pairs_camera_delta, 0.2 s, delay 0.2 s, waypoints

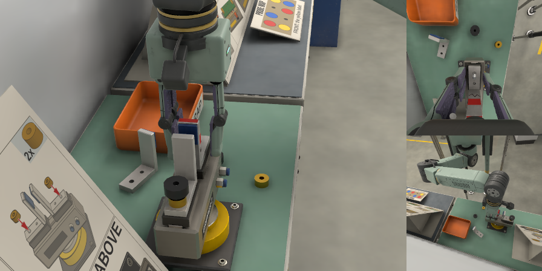R -9 4 727, 5 83 56, 98 6 -18, 36. Camera 523, -5 -83 -56

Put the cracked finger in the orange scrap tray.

position x=+0 y=+0 z=+0 rotation rx=-0.2 ry=-0.5 rz=-0.1 grip=-36
